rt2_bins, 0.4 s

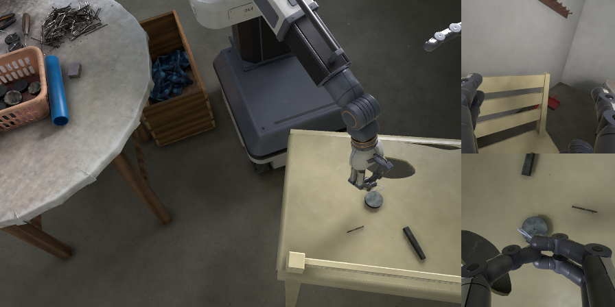R 627 -8 508, 38 10 -92, 27 -96 0, 0, tips 0 -6 129, 12 0 130, -12 1 130. L 627 90 930, 56 -83 -4, -82 -56 14, 126, tips 0 75 145, 12 -74 147, -12 -74 147. Camera 952 -384 1487, -49 5 -87, 30 95 -12

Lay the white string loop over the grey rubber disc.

0 129 129 128 128 128 128 255 128 128 128 128 128 128 128 128 128 128 128 128 128 128 128 0 128 128 128 128 128 128 128 128 128
